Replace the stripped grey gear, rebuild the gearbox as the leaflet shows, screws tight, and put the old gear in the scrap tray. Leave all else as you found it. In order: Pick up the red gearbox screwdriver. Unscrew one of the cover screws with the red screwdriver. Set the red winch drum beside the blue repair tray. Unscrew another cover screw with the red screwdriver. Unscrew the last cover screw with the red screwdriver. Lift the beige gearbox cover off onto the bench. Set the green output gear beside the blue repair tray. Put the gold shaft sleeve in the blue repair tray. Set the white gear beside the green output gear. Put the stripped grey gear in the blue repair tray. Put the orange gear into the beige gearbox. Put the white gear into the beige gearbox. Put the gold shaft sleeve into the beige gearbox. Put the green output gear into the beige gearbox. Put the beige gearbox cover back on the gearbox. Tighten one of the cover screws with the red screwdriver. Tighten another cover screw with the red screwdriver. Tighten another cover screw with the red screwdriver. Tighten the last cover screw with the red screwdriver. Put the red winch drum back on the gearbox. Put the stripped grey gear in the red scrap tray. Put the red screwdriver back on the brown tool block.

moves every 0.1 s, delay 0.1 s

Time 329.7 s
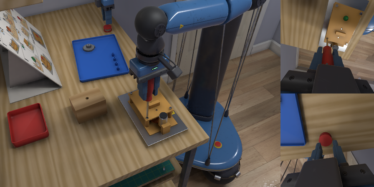C546 R461671537500600500455500590030e530609496 L506641386500600500590500544027e574583428

L500502500500546500500
L500502500500546500500
L500502500500543500500
L500502500500528500500
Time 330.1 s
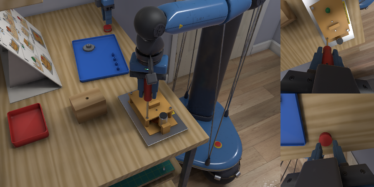C546 R461671537500600500455500590030e530609496 L506641386500600500597500477027e574582428

L500502500500511500500
hold
hold
L500501500500494500500
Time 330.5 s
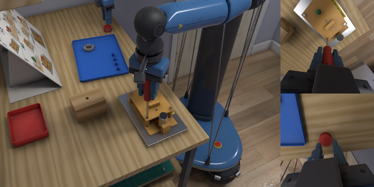C546 R461671537500600500455500590030e530609496 L506641386500600500589500455027e574582428

L500499500500487500500
L500497500500491500500
L500494500500493500500
L501495500500475500500
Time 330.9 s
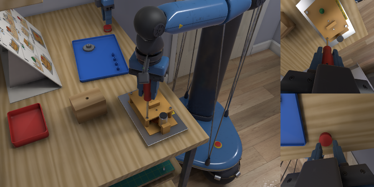C546 R461671537500600500455500590030e530609496 L506640386500600500594500466027e574583428

L501498500500454500500
L501500500500446500500
L500500500500444500500
L500500500500444500500
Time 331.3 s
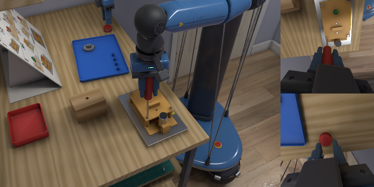C546 R461671537500600500455500590030e530609496 L506639386500600500597500524027e574583428

L500500500500444500500
L501502501500444500500
L501503501500448500500
L500503500500472500500
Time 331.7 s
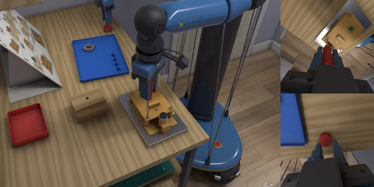C546 R461671537500600500455500590030e530609496 L506640386500600500544500590027e574583428

L500503500500497500500
L501503500500511500500
L501503500500518500500
L501502500500528499500
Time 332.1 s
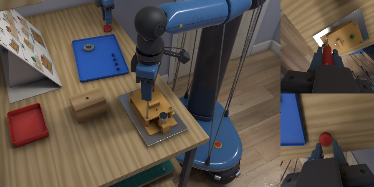C546 R461671537500600500455500590030e530609496 L506640386500600500528500596027e574583428

L500502500500538499500
L501502500500542500500
L501502500500543500500
L500502500500543500500
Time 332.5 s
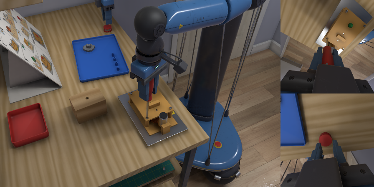C546 R461671537500600500455500590030e530609496 L506641386500600500571500570027e574583428

L500502500500541499500
L500502500500526499500
L500502500500511500500
hold
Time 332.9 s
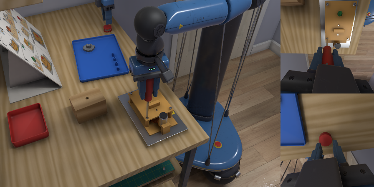C546 R461671537500600500455500590030e530609496 L506641386500600500596500526027e574582428

hold
L501501500500495500500
L501499500500488500500
L500494500500490500500
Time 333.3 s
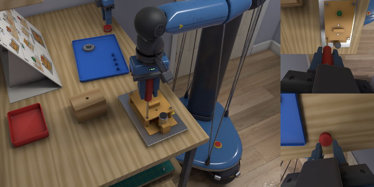C546 R461671537500600500455500590030e530609496 L506641386500600500596500528027e574583428

L500489500500493499500
L499490502500477500500
L498496505500457500500
L497500508500449500500
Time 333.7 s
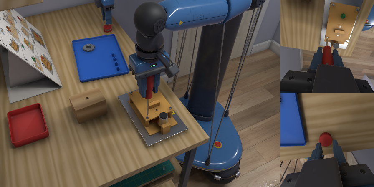C546 R461671537500600500455500590030e530609496 L506637386500600500587500550027e574583428

L495500510500448500500
L494499513500448500500
L493499515500448500500
L492500517500447500500
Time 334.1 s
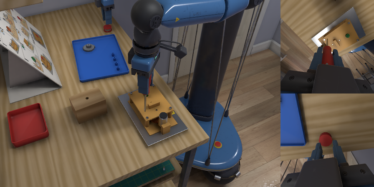C546 R461671537500600500455500590030e530609496 L504637391500600500525500597027e573583430

L491500519501447500500
L491499520501448500500
L491499520500448500500
L490500519500447500500
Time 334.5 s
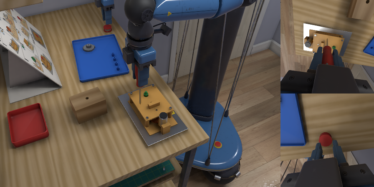C546 R461671537500600500455500590030e530609496 L500637399500600500447500585027e571583433

L490500518500447500500
L491499517500447500500
L492499516500447501500
L493499514500448501500
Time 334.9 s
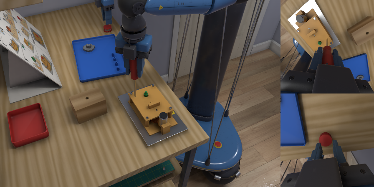C546 R461671537500600500455500590030e530609496 L496638407501600500402501519027e569582437

L495500511500448500500
L496500508500447500500
L497499505500447500500
L498500502500447500500
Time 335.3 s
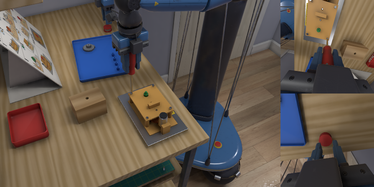C546 R461671537500600500455500590030e530609496 L493638412500600500419500442027e568582439

L500503500500448500500
L501504499500448500500
L501505499500452500500
L500504500500479500500
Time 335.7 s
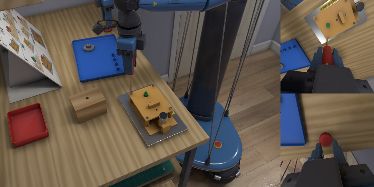C546 R461671537500600500455500590030e530609496 L493639412500600500486500401027e568582439

L500503501500511500500
L500503501500535501500
L500503501500551500500
L500503500500557500500
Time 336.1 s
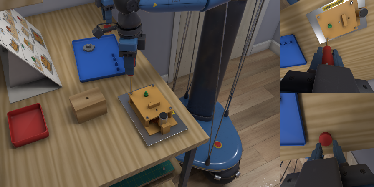C546 R461671537500600500455500590030e530609496 L493639412500600500481500402027e568582439

L500502500501557500500
L500502500501557500500
L500502501500558500500
L500502501500557500500
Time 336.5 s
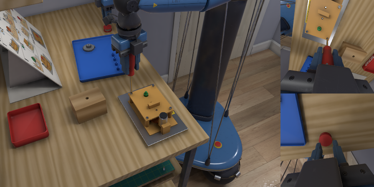C546 R461671537500600500455500590030e530609496 L493640412500600500413500451027e568582439

L501502500501557500500
L501502500501558500500
L500502500501558500500
L500502500500558500500
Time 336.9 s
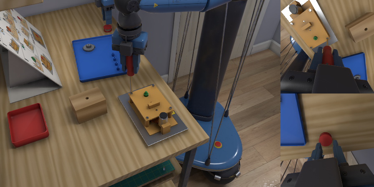C546 R461671537500600500455500590030e530609496 L493640412500600500406500535027e568582440

L501502500500557500500
L501502500500557500500
L500502500500558500500
L500502500500558500500
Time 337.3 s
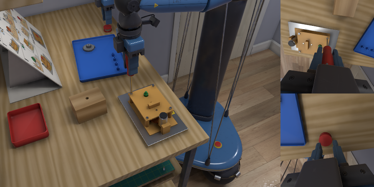C546 R461671537500600500455500590030e530609496 L493640412500600500467500594027e568582440

L500502500500557500500
L500502500500557500500
L500502500500557500500
L500502500500558500500
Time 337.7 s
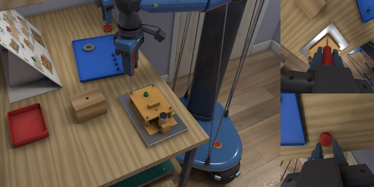C546 R461671537500600500455500590030e530609496 L493640412500600500551500586027e568582440

L500502500500558500500
L500502500500557500500
L500502500500557500500
L500502500500558500500
